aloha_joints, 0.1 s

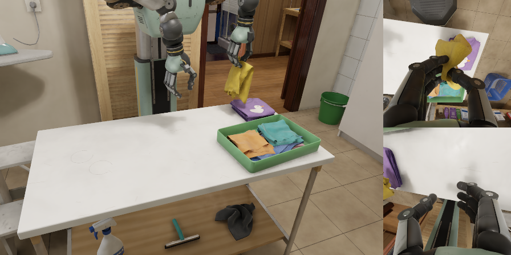R joints 118 38 -127 129 -50 6 -92, 415 -124 958, 1 21 -98, -3 -98 -21, 40, tips 0 -30 145, 23 28 147, 0 28 147, -23 28 147. L joints 121 31 -113 122 -72 21 81, 428 131 1033, -5 1 -100, 13 99 0, 2, tips 0 7 143, 23 -6 144, 0 -13 147, -23 -7 145. Torso joints 753. Base. Camera 1271 -609 1374, -73 45 -51, 51 86 3
[2.107, 0.549, -1.968, 2.133, -1.250, 0.370, 1.411, 0.02, 0.000, 0.007, 0.143, 0.023, -0.006, 0.144, 0.000, -0.013, 0.147, -0.023, -0.007, 0.145, 2.065, 0.671, -2.211, 2.255, -0.880, 0.103, -1.606, 0.32, 0.000, -0.030, 0.145, 0.023, 0.028, 0.147, 0.000, 0.028, 0.147, -0.023, 0.028, 0.147, 0.753, 0.000, 0.000, 0.000]

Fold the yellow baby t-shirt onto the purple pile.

[2.118, 0.568, -1.983, 2.142, -1.250, 0.381, 1.544, 0.00, 0.000, 0.000, 0.140, 0.023, -0.005, 0.144, 0.000, -0.005, 0.144, -0.023, -0.005, 0.144, 2.068, 0.672, -2.210, 2.256, -0.881, 0.105, -1.605, 0.32, 0.000, -0.030, 0.145, 0.023, 0.028, 0.147, 0.000, 0.028, 0.147, -0.023, 0.028, 0.147, 0.752, 0.000, 0.000, 0.000]
